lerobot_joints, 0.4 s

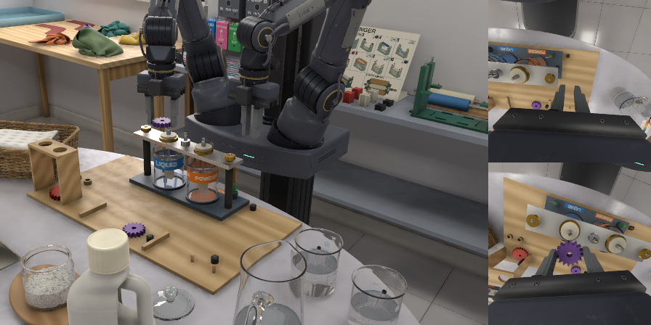R joints -32 28 -5 102 -18 61 17, 411 -54 947, 0 0 -100, -37 93 0, 51. L joints -15 9 -3 112 -21 64 21, 375 197 972, 0 0 -100, 0 100 0, 17. Torso joints 462. Base. Camera 1292 821 1385, -75 -52 -41, -59 81 5
{"right_j1.pos": -32.5, "right_j2.pos": 28.2, "right_j3.pos": -4.7, "right_j4.pos": 101.8, "right_j5.pos": -17.7, "right_j6.pos": 61.0, "right_j7.pos": 16.7, "right_grip.pos": 47, "left_j1.pos": -15.0, "left_j2.pos": 9.4, "left_j3.pos": -3.5, "left_j4.pos": 112.1, "left_j5.pos": -21.0, "left_j6.pos": 64.3, "left_j7.pos": 21.5, "left_grip.pos": 16, "t1.pos": 461.6, "forward.pos": 0.0, "left.pos": 0.0, "turn_left.pos": 0.0}

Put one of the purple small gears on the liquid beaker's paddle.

{"right_j1.pos": -32.8, "right_j2.pos": 27.2, "right_j3.pos": -4.4, "right_j4.pos": 103.3, "right_j5.pos": -17.9, "right_j6.pos": 60.8, "right_j7.pos": 16.9, "right_grip.pos": 38, "left_j1.pos": -15.1, "left_j2.pos": 9.5, "left_j3.pos": -3.5, "left_j4.pos": 112.1, "left_j5.pos": -21.2, "left_j6.pos": 64.3, "left_j7.pos": 21.6, "left_grip.pos": 16, "t1.pos": 461.7, "forward.pos": 0.1, "left.pos": -0.2, "turn_left.pos": 0.0}
